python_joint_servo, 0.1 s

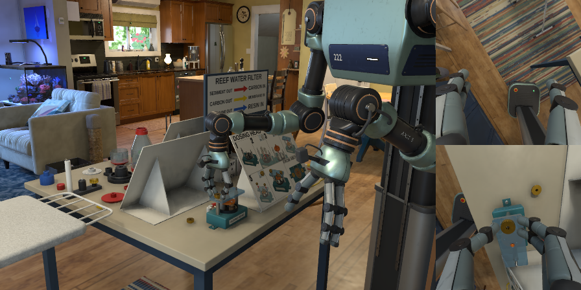R joints -6 13 100 13 -94 66, 377 -296 916, 0 0 -100, 44 -90 0, 29, tips 0 -24 145, 12 23 147, -12 22 146. L joints -17 -1 136 -1 -100 89, 369 243 1062, 34 0 -94, 0 -100 0, 126, tips 0 75 145, 12 -74 147, -12 -74 147. Torso joints 916. Base. Camera 749 845 1386, -30 -92 -25, -95 31 1
right.servo_j([-0.107, 0.226, 1.749, 0.235, -1.643, 1.155])
right.gripper.move(0.029)
right.move_thumb(0.000, -0.024, 0.145)
right.move_index(0.012, 0.023, 0.147)
right.move_middle(-0.012, 0.022, 0.146)
left.servo_j([-0.295, -0.013, 2.382, -0.013, -1.741, 1.561])
left.gripper.move(0.126)
left.move_thumb(0.000, 0.075, 0.145)
left.move_index(0.012, -0.074, 0.147)
left.move_middle(-0.012, -0.074, 0.147)
torso.move(0.916)
base.move(0.000, 0.000, 0.000)

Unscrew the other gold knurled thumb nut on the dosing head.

right.servo_j([-0.110, 0.225, 1.752, 0.233, -1.640, 1.643])
right.gripper.move(0.030)
